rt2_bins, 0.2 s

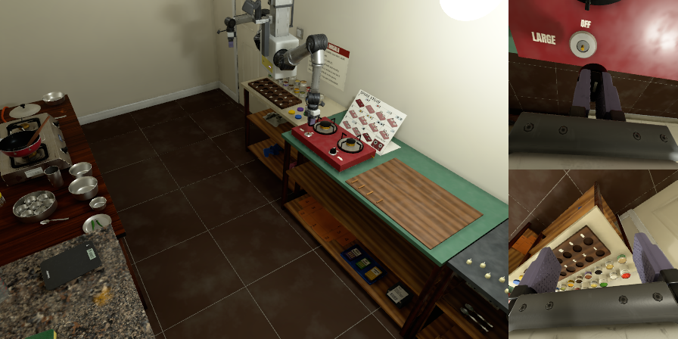R 199 -530 1138, 0 0 -100, -29 -96 0, 94. L 20 596 961, 0 0 -100, -18 98 0, 11. Base. Camera 1073 2310 2165, -27 -73 -63, -93 36 -1

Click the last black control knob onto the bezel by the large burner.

0 128 128 128 128 128 128 0 129 118 120 128 128 128 254 128 128 128
